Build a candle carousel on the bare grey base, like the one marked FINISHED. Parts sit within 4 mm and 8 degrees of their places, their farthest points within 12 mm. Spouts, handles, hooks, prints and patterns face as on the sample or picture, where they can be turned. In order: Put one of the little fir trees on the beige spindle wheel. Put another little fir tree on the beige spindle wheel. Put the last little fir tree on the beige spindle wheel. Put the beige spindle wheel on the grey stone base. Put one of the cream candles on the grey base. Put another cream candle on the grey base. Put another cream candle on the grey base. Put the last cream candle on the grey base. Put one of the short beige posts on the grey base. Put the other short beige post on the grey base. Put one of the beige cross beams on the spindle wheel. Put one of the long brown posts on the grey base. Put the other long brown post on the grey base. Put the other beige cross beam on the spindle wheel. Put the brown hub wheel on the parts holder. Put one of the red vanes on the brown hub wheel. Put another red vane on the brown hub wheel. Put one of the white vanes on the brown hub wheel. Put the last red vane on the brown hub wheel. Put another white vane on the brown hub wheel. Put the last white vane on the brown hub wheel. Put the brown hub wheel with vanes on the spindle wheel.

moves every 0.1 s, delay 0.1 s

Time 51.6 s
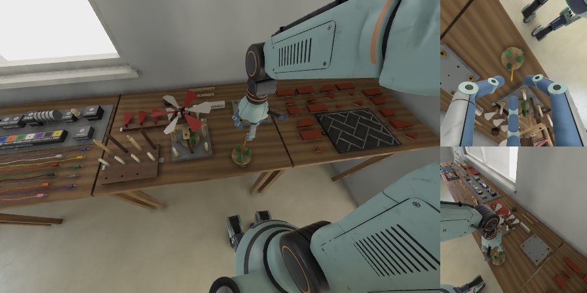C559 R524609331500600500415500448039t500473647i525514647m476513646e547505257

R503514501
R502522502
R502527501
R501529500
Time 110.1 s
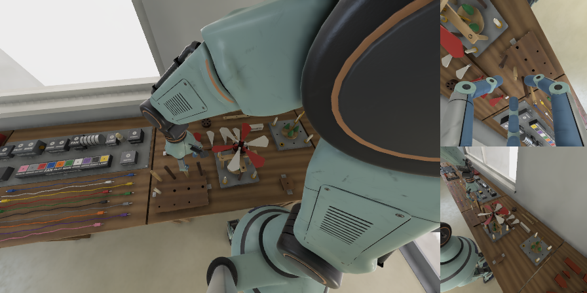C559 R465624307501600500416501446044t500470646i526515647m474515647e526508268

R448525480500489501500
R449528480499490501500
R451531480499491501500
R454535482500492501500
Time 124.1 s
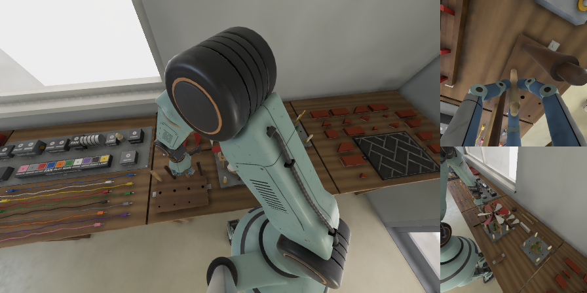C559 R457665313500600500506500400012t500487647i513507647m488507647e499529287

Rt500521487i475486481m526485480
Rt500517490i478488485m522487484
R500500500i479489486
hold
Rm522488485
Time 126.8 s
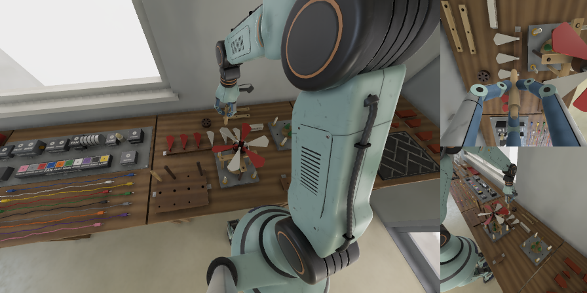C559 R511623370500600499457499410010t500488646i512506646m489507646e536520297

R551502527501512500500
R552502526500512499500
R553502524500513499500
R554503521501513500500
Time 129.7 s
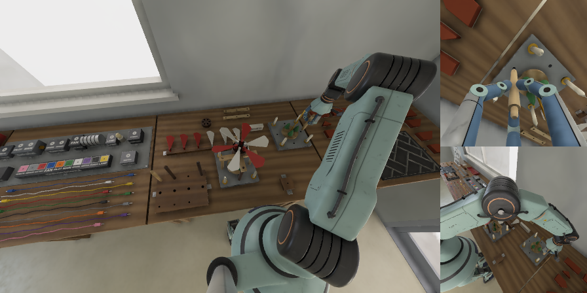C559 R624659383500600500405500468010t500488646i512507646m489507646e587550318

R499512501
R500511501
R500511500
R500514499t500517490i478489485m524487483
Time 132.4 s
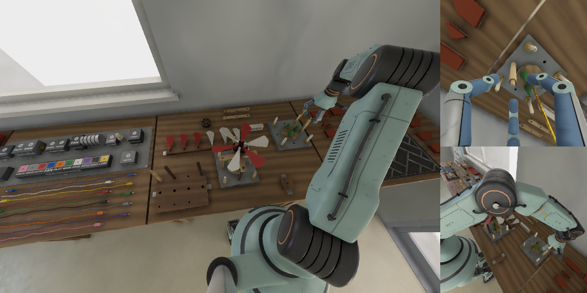C559 R623646383500600500406500467054t500465646i530517646m470517646e585545316

R465459499499495500500
R454469498500494500500
R448478495500493500500
R445485493499492501500
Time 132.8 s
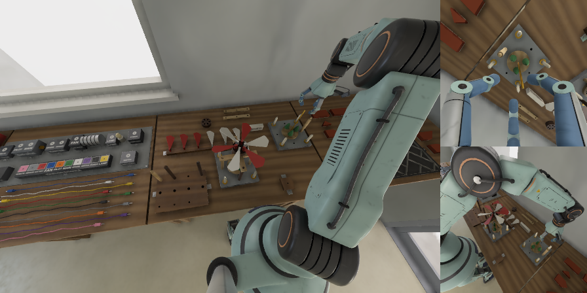C559 R604629382501600500409501458054t500465646i530517646m469518646e572531308

R444488492499492501500
R444491489500492501500
R445492486500491501500
R446492483500490500500
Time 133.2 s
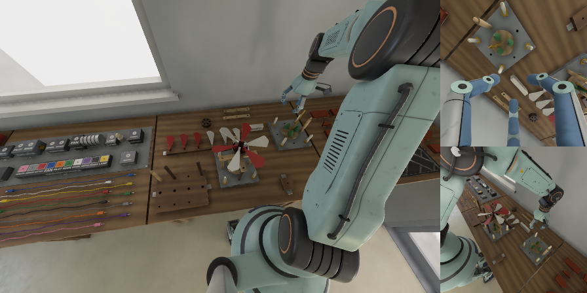C559 R582625379500600500414500449054t500465646i530517646m469518646e563524303

R446491481500490500500
R447491478499489501500
R448491476499489501500
R449492475499489501500
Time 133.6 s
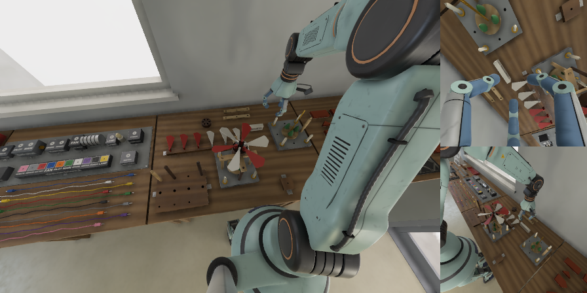C559 R559621370501600500424500436054t500465646i530517646m469518646e553516294

R450492474500488501500
R450493473500488501500
R449495472499488501500
R449497473499488501500
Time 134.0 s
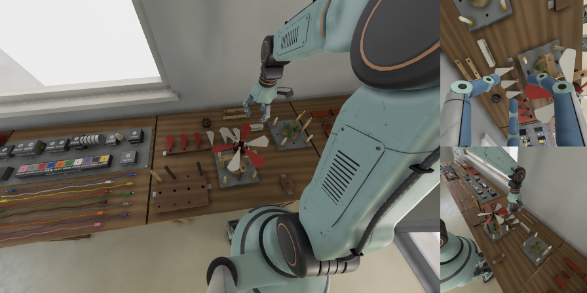C559 R536617359501600500436501423054t500465646i530517646m469518646e546511284

R449498473499488500500
R450499473500488500500
R449500474500488501500
R448502474499488501500
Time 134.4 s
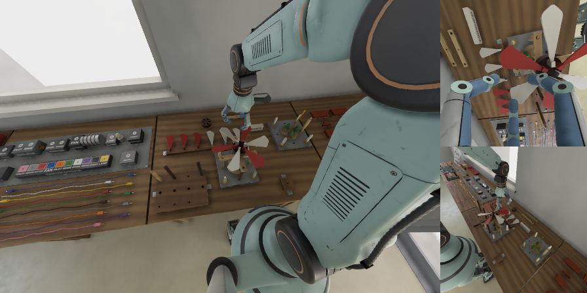C559 R511617346501600501453501412054t500465646i530517646m469518646e539508275

R448504475499488501500
R448505475499488501500
R448506476500488501500
R447508477500489501500
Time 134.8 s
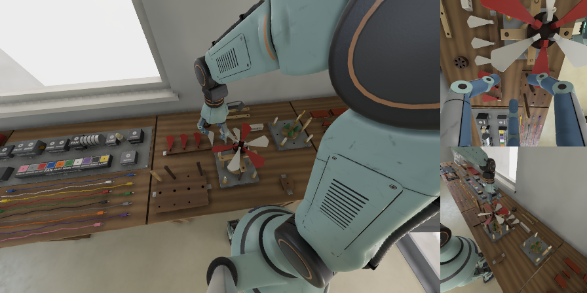C559 R489619334501600500470501405054t500465646i530517646m469518646e532509274

R447509477499490501500
R447510478499490501500
R447512478500490501500
R448514478500490501500
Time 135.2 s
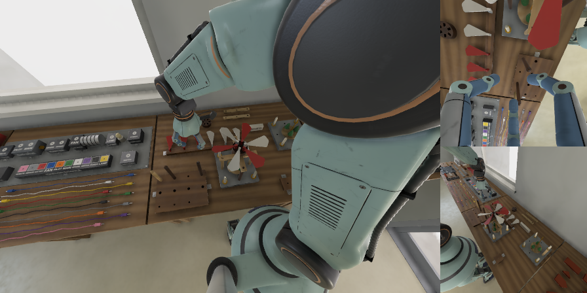C559 R466623324501600500485501401054t500465646i530517646m469518646e521512276

R448515479500491501500
R447516480499492501500
R448518480499493501500
R449521480500493501500
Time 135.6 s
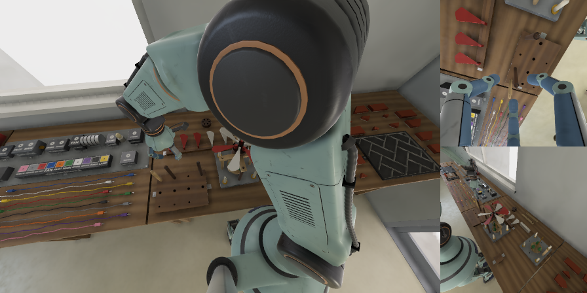C559 R443630315501600500497500400054t500465646i530517646m469518646e506519277

R451524481500494501500
R459527485500495501500
R468529489500496501500
R480524493
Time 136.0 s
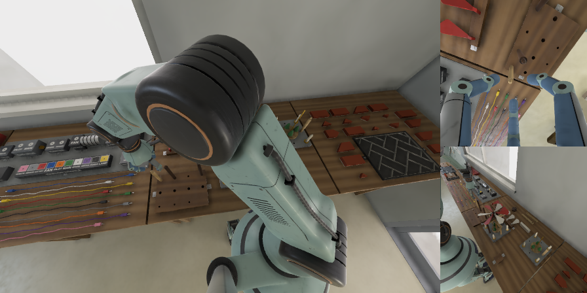C559 R427640308501600500505500400054t500465646i530517646m469518646e495527278

R491517497500499501500
R498508500
hold
hold
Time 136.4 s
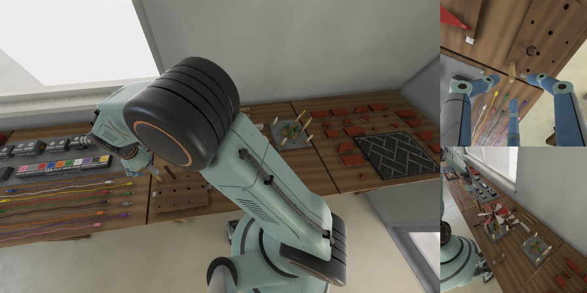C559 R423646307500600500507500400054t500465646i530517646m469518646e489533278

R500500500
R500501500t500505500i496498500m505497500
R500506500t500511500i490494500m510494500
R499512501t500511500m510494500
R499520502t500512500i490494500m510494500
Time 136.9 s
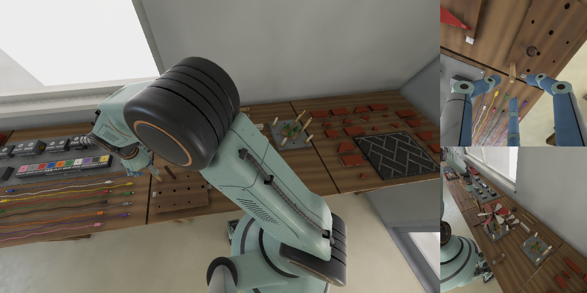C559 R423648307500600500507500400041t500472646i525514646m475514647e488534279

R499527501t500512500i490494500m510494500
R500531500t500511500i490494500m510495500
R500530500t500507497i491495496m510495496
R500523500t500503500i497498500m504498500
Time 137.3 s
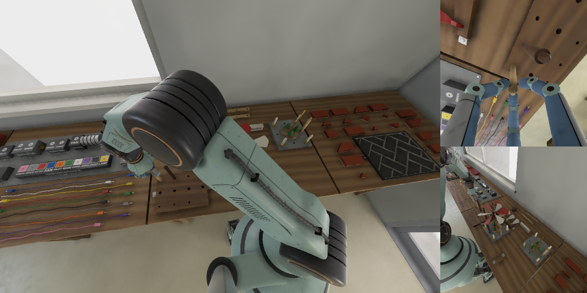C559 R423659307500600500507500400015t500485646i514508647m486508647e483540281

R500516500t500508496i490494494m510494494
R500509500t500519490i478488486m522487485
Rt500528481i467482472m533480471
Rt500526482i469483474m531481473
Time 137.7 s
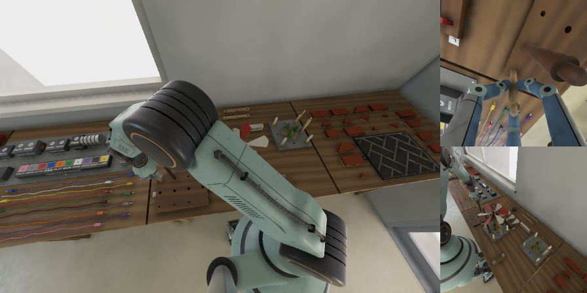C559 R422665307500600500507500400010t500487646i512506645m489507646e482542282

Rm532481472
Rt500526483i469483474
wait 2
R500494500
R501485500
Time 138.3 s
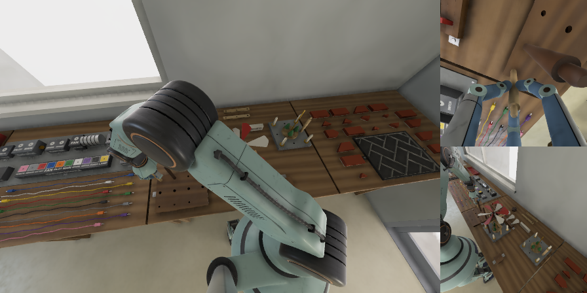C559 R423664307500600500507500400009t500488645i511506645m489507645e482542282

R502472501500501500500
R504462503500502500500
R508459509500503500500
R514460517500504499500
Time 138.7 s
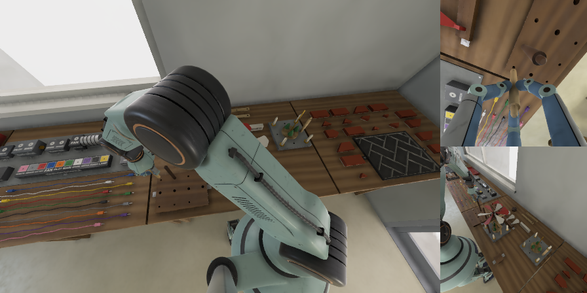C559 R424650309499600500504500400009t500488645i511506645m489507645e489534280

R522465526500505499500
R529472534500506500500
R535481540500507500500m532480472
R538490542500508500500
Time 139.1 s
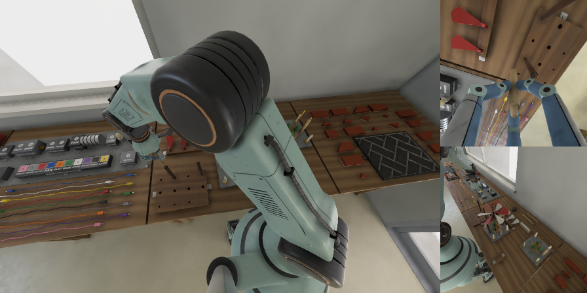C559 R434638321500600500496500400009t500488645i511506645m489507645e497528282

R539496543500509499500
R540500543500510499500
R541502542500510500500
R543503541500510500500
